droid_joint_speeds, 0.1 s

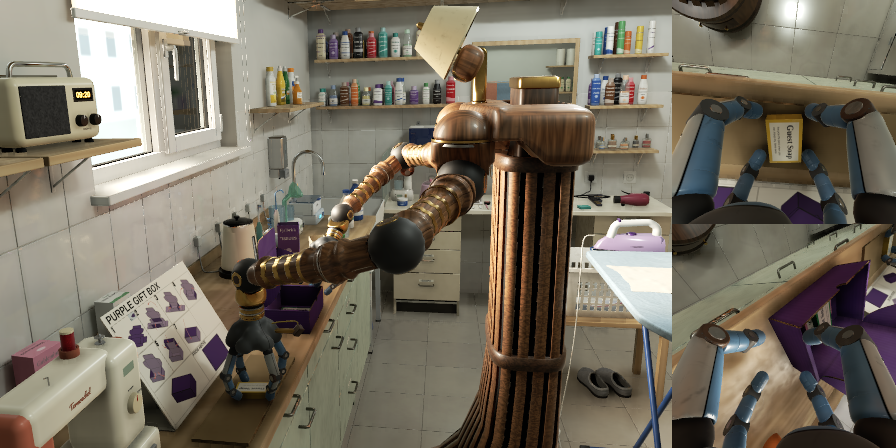R joints 67 87 -121 125 73 -26 40, 566 -148 944, 26 60 -75, 87 19 46, 78, tips 0 -49 179, 50 0 179, 0 49 179, -49 0 179. L joints 78 85 -109 107 80 -73 -8, 570 498 912, -1 -1 -100, -78 63 0, 88, tips 0 53 179, 54 0 179, 0 -54 179, -54 0 178. Torso joints 398. Base. Camera 125 1763 1631, 18 -96 -23, -98 -18 -3

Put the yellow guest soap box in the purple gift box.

[0.00, 0.00, 0.00, 0.00, 0.00, 0.00, 0.00, 0.60, 0.000, 0.000, 0.000, 0.000, 0.000, 0.000, 0.000, 0.000, 0.000, 0.000, 0.000, 0.000, 0.00, 0.00, 0.00, 0.00, 0.00, 0.00, 0.00, 0.66, 0.000, -0.046, 0.000, -0.041, 0.000, 0.000, 0.000, 0.043, 0.000, 0.041, 0.000, 0.000, 0.000, 0.000, 0.000, 0.00]
